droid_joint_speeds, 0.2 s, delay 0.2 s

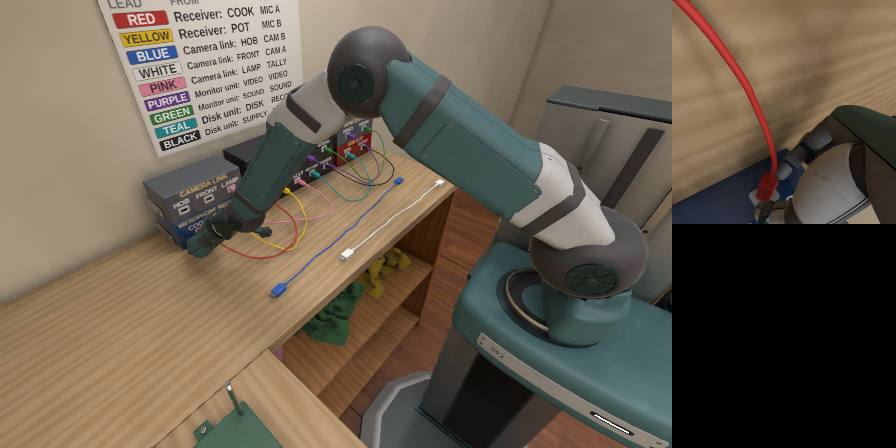R joints 72 52 93 -20 -107, 249 -690 42, -31 -90 -32, 84 -10 -53, 14, tips 16 26 125, 15 68 125, 7 43 69. Torso joints 650. Base. Camera 479 -41 540, -59 -52 -62, -66 75 0

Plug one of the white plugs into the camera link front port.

[0.00, -0.75, 0.71, 0.11, 0.55, 0.80, 0.000, 0.000, 0.000, 0.000, 0.000, 0.000, -0.005, 0.007, 0.022, -0.001, 0.000, 0.000, 0.00]
